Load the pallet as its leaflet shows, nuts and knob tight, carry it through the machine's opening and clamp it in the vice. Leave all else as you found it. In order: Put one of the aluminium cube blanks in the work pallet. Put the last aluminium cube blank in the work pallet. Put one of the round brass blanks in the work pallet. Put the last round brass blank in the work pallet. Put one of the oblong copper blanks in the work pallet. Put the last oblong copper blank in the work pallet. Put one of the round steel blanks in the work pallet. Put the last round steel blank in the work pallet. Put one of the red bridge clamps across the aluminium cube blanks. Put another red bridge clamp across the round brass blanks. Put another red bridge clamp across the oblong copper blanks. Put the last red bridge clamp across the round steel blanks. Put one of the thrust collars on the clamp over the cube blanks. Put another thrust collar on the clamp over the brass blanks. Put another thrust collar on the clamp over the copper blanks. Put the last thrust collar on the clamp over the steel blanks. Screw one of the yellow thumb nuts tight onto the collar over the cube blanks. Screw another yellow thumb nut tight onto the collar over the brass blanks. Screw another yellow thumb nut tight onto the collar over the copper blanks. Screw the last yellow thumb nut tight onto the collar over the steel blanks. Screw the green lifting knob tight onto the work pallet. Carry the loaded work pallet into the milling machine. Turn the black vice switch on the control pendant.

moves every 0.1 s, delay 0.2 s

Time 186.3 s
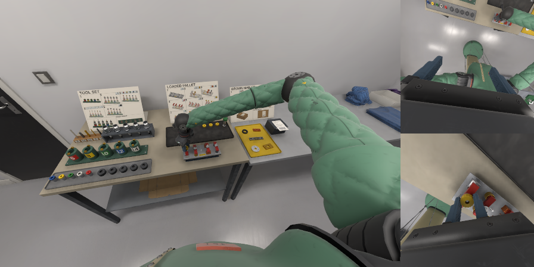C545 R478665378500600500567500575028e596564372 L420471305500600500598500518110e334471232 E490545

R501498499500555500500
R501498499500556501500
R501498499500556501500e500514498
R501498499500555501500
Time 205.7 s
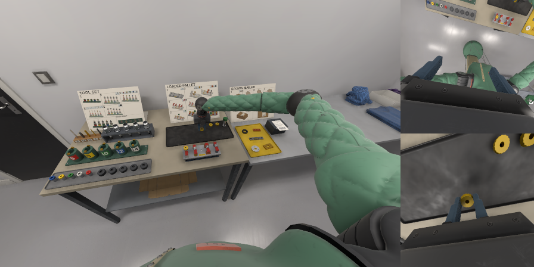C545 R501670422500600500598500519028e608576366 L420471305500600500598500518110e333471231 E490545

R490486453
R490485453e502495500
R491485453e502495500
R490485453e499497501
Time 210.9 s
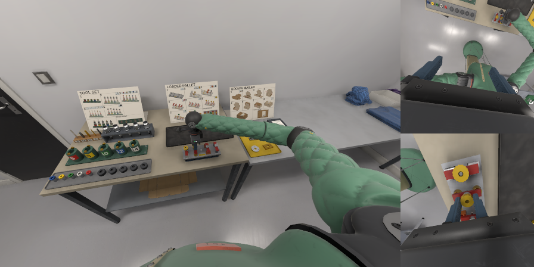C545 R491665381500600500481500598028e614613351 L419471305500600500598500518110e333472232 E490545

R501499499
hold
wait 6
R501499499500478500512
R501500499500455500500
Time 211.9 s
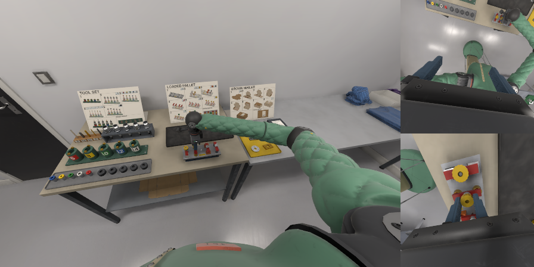C545 R491665381500600500481500598028e614613351 L420471305500600500598500518110e333471232 E490545

R501500499500446500500
R501500499500446500500
R501499499500446500500e499482509
R501498499500447500500
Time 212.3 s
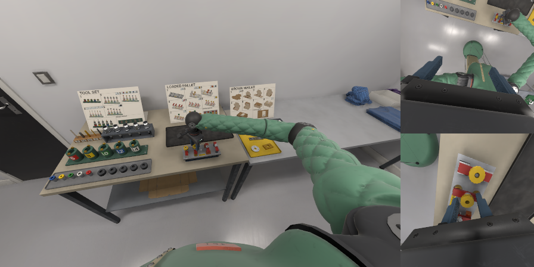C545 R491665381500600500426500568040e614609353 L419471305500600500598500518110e333471232 E490545

R502498499500446500500
R501499499499447500500
R501498500500446500500e497484508
R501498499500446500500
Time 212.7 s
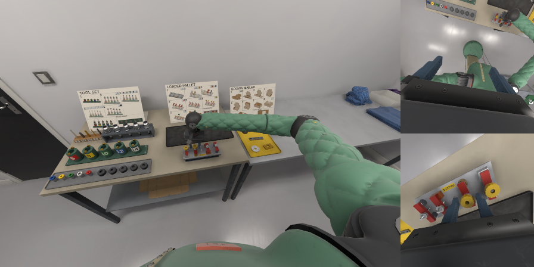C545 R491665381500600500400500493040e615601356 L420471305500600500598500518110e333471232 E490545

R501498499500446500500
R501499499500447501500
R501499499499446501500e497485506
R501498499500446500500
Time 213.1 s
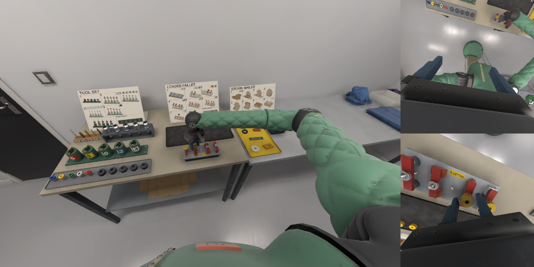C545 R491665381500600500445500417040e615593359 L420471305500600500598500518110e333471232 E490545

R501498499500445500500
R501499499500446500500
R501499500500447500500
R501498500500447500500e495486506
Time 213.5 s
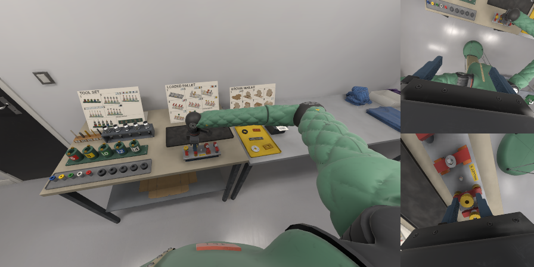C545 R491665381500600500513500401040e614588361 L420471305500600500598500518110e333472232 E490545

R501499499500446500500
R501498499500446500500
R502499499500446500500
R501498499500445500500
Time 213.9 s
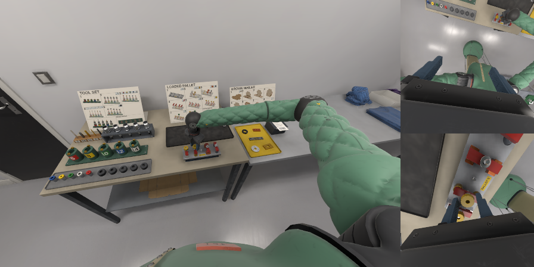C545 R491665381500600500580500440040e613582363 L420471305500600500598500518110e333471232 E490545

R501498499499446500500
R501498499499445500500e494488505
R501499499500446500500
R501499499500446500500
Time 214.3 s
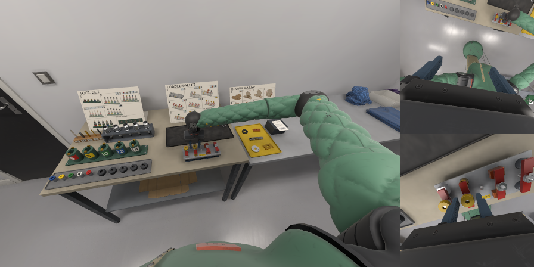C545 R491665381500600500596500528040e612575365 L420471305500600500598500518110e333471232 E490545

R501498499500446500500e495490504
R501499499500453500460
R501498499500491500500
R501499499500533500500
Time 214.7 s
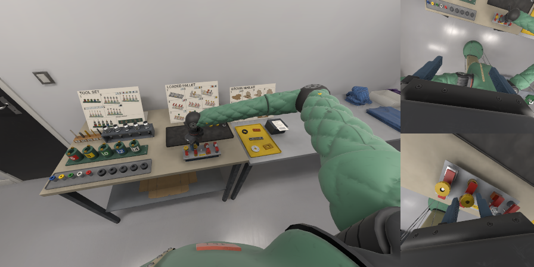C545 R491665381500600500549500587040e610570366 L420471305500600500598500518110e333471232 E490545

R502499499500552500500e501512498
R501500499500555500500
R501500499500556500500
R501500499500557500500e499513498
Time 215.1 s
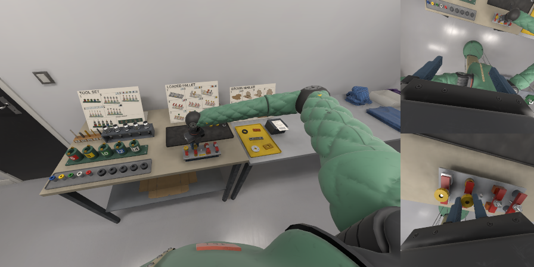C545 R491665381500600500591500542026e611574365 L420471305500600500598500518110e333471232 E490545

R501500499500556500500
R501500499500556500500
R501500499500556500500
R501500499500556500500
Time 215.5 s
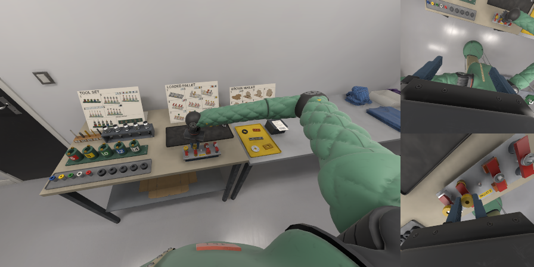C545 R491665381500600500592500461026e613579364 L419471305500600500598500518110e333472232 E490545

R500500499500556500500
R500500499500555500500e497513498
R500500499500555500500
R500500499500554500500
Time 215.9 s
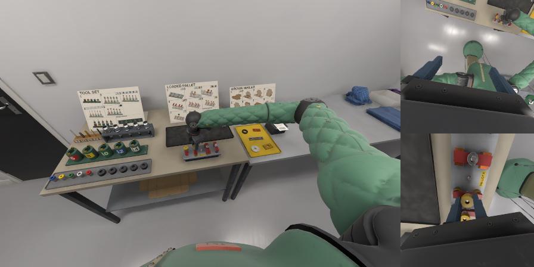C545 R491665381500600500542500409026e614584362 L420471305500600500598500518110e333472232 E490545

R500500499500554500500
R500500499500555500500
R500500500500556500500
R500500500500555500500e496516496
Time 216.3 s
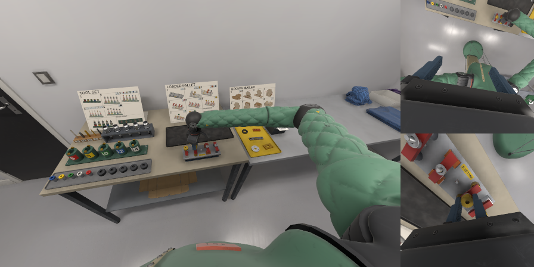C545 R491665381500600500453500412026e615592360 L419471305500600500598500518110e333471232 E490545

R500500500500555500500
R500500500500556500500
R500500500500556500500
R501500500500555500500e497517495
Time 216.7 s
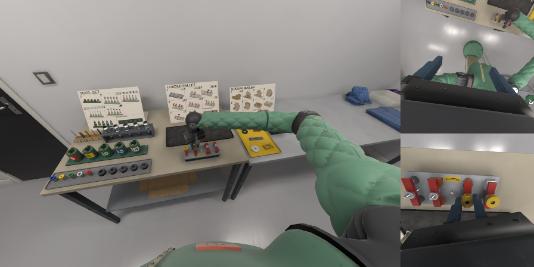C545 R491665381500600500403500476026e615599357 L419471305500600500598500518110e333472232 E490545

R501500500500556500500
R501500500500556500500
R501500500500556500500
R501500500500555500500e496518493
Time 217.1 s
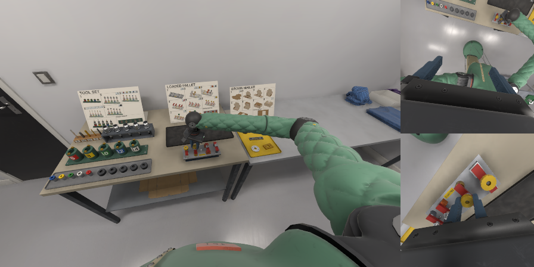C545 R491665381500600500411500546026e615603355 L420471305500600500598500518110e333471232 E490545

R501500500500555500500
R502500499500552500500
R502500499500533500500
R502500499500511500500
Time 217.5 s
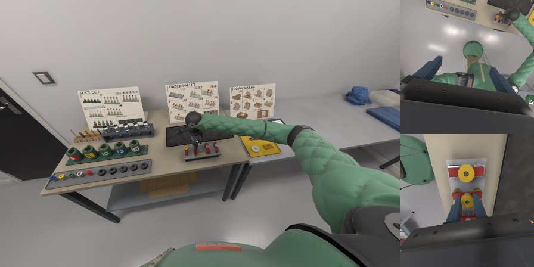C545 R491665381500600500483500598026e614614351 L420471305500600500598500518110e333471232 E490545

hold
hold
R501499499500500500500
hold
hold
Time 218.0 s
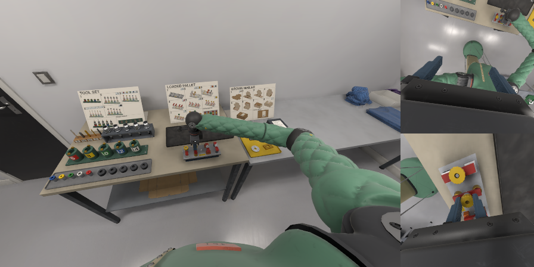C545 R491665381500600500493500600026e613615350 L420471305500600500598500518110e333471232 E490545

hold
R502499499500477500514
R502499499500453500500
R501499499501445500500
R501499499501445500500e499481510
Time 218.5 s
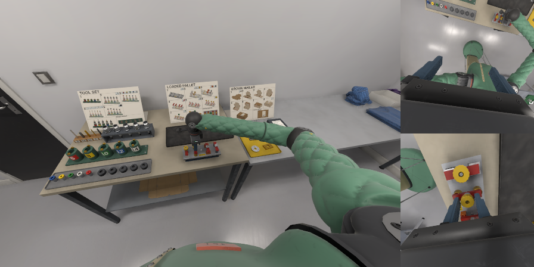C545 R491665381500600499460501592040e614612352 L420471305500600500598500518110e333471232 E490545

R501498500500445500500
R502498500499444500500
R501499499500444500500
R501498499500444501500e498483508
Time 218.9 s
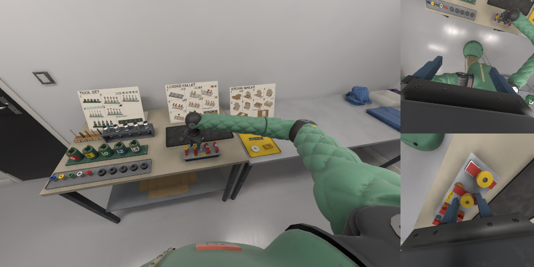C545 R491665381501600500406501533040e614604355 L420471305500600500598500518110e333471232 E490545

R501498499500445501500
R502498500500445500500
R501499499500445500500
R501499499500445500500e496483508
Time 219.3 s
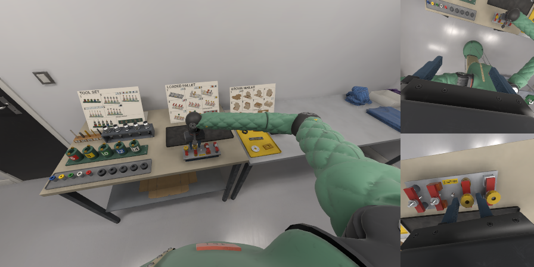C545 R491665381500600500408500462040e615598357 L420471305500600500598500518110e333471232 E490545

R501498499500445500500
R501498499500445500500
R501499499500444500500
R501498499500445500500
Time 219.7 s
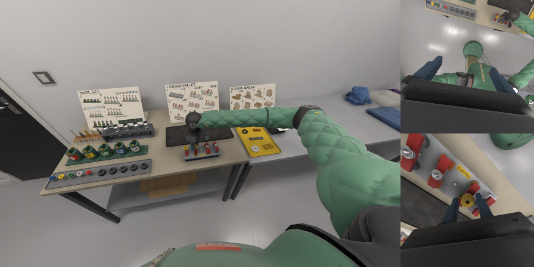C545 R491665381500600500476500403040e614589361 L420471305500600500598500518110e333471232 E490545

R501498499499445500500
R501498499499445500500e495486506
R501499499500444500500
R501499500500445501500
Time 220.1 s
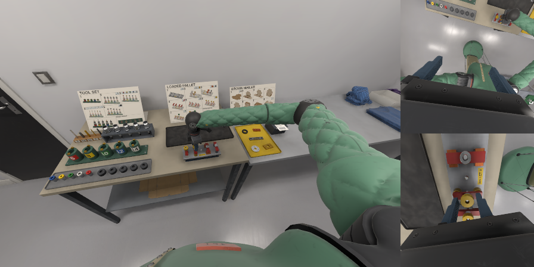C545 R491665381501600500556499417040e613583363 L420471305500600500598500518110e333471232 E490545

R501499499500445500500
R501498499500445500500
R501498499500444500500e495487505
R502499499500446500500
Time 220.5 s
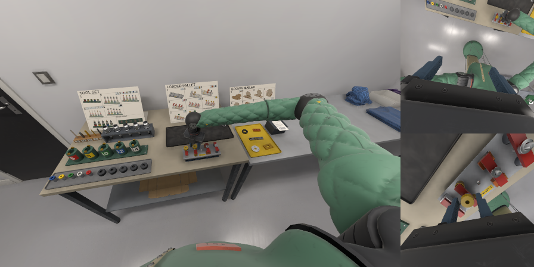C545 R491665381500600500597500475040e613580364 L420471305500600500598500518110e333471232 E490545

R501498499500445500500
R501499499500444500500
R501498500500445500500e493487505
R501499499500454500460
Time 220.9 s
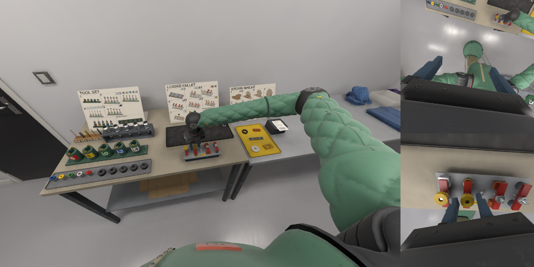C545 R491665381500600500577500563040e611573366 L420471305500600500598500518110e333471232 E490545

R501498499500490500500
R501499498500532500500
R501499499500552500500
R501499499500555500500
